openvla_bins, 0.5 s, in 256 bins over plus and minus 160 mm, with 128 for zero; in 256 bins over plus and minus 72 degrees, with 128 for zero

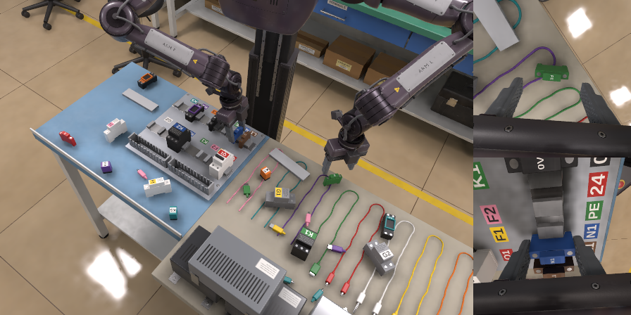R 1 -82 1279, 13 69 71, 57 -64 52, 53. L 306 30 1156, -4 61 79, 97 -16 18, 74. Base. Camera 1813, 4 -60 -80

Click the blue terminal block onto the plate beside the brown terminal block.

127 136 138 128 128 128 100 127 127 128 128 128 128 171 128 128 128
